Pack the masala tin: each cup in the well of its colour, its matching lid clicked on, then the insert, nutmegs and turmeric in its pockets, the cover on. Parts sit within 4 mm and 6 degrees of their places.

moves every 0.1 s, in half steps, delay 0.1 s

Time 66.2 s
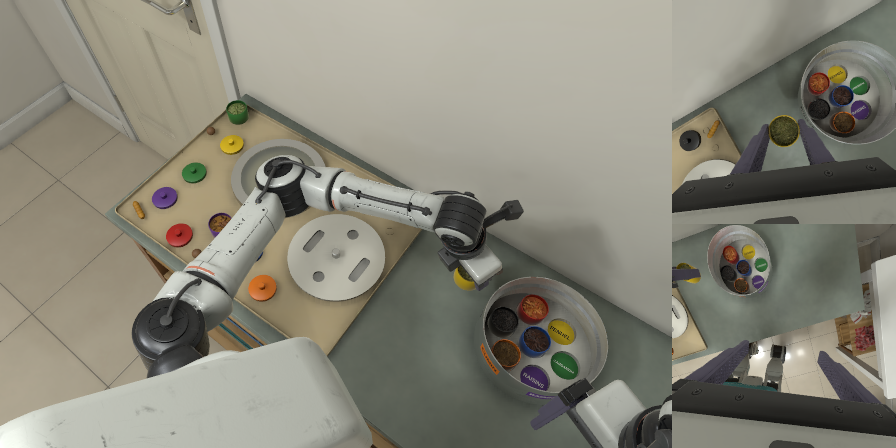C558 R566667271500600500548500412128e567633204 L565723361527595515547500412053e479676377

L602498460501522498500e577482447
L603498463501520496500
L601500462499520496500
L598500463499520497500
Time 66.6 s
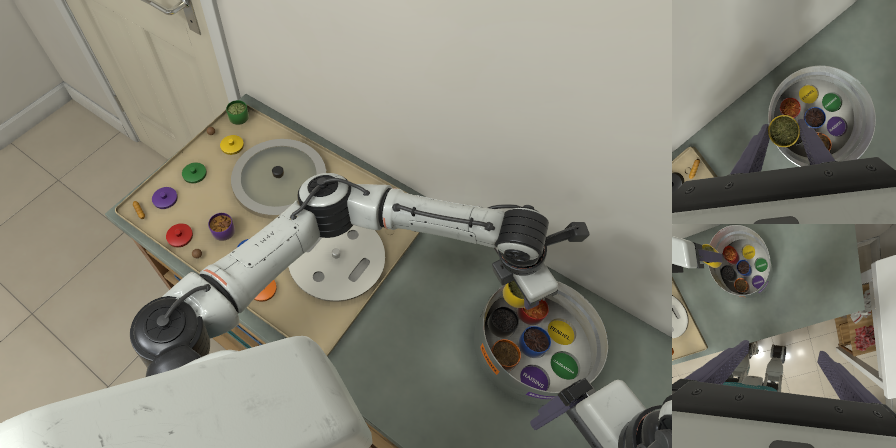C558 R566667271500600500548500412128e567633203 L585723353529595511534500406053e496673364

L586498467501518498500
L572498473501514496500
L551498482501510496500
L531500492501506498500
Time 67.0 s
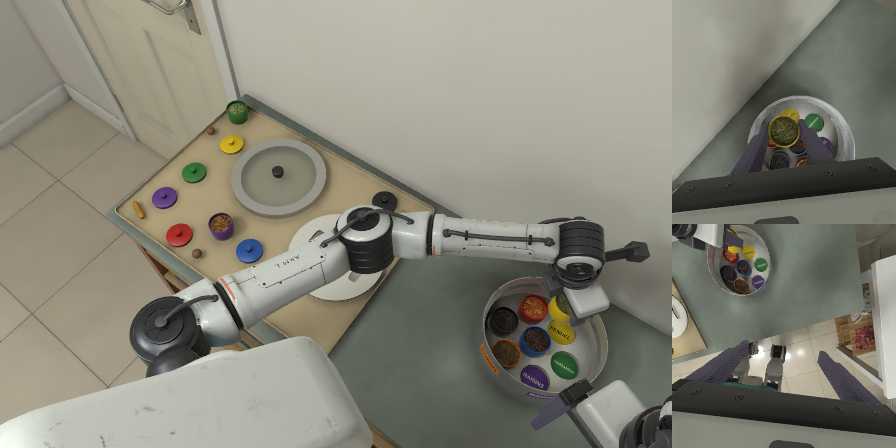C558 R566667270500600500548500412128e567633203 L603723346530595506522500402053e508669347

L517498500
L508498501
hold
hold
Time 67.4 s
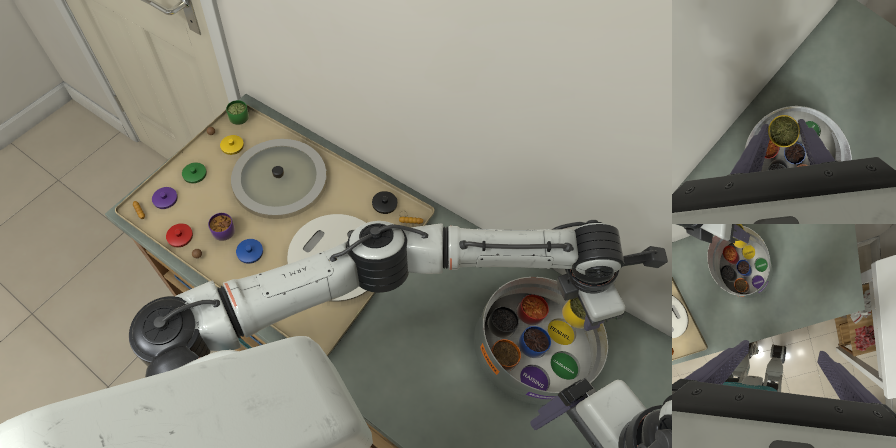C558 R566667271500600500548500412128e567633203 L605723346531595506521500402053e510668343

hold
hold
hold
L500516500
L500536500
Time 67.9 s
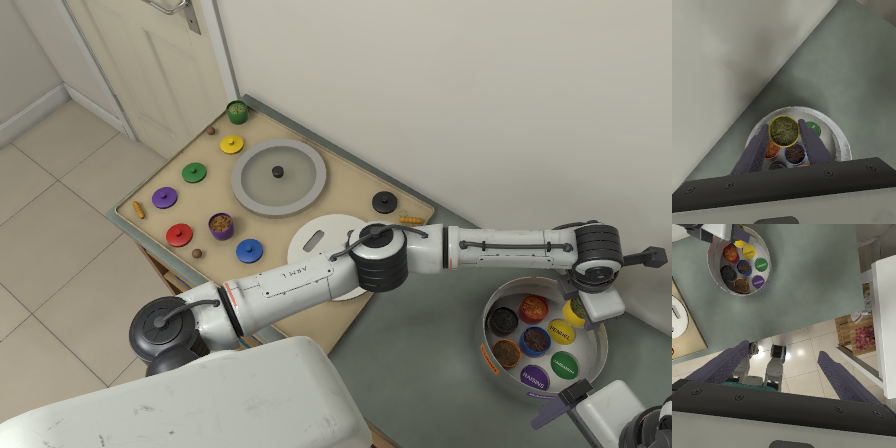C558 R566667271500600500548500412128e567633203 L605726346531595506521500402053e510669343

L500556500
L502568501
L502566501
L501556498
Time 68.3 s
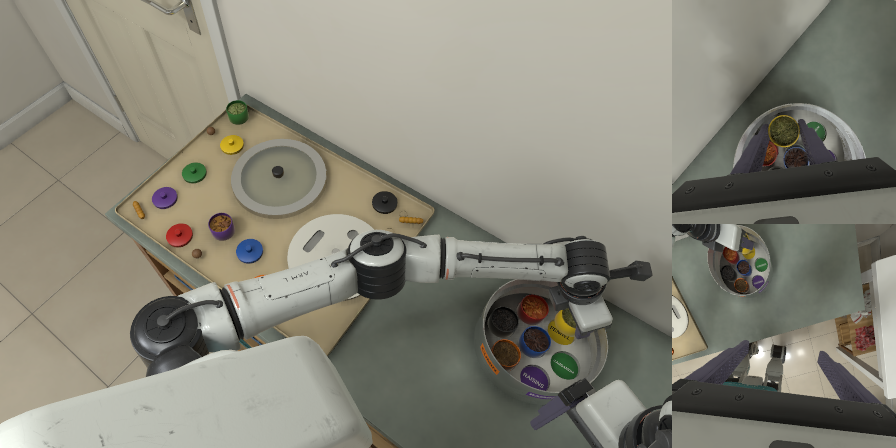C558 R566667271500600500548500412128e567633203 L605739346531595506521500402053e510676343

L500542500
L500532500
L500522500
L500518500
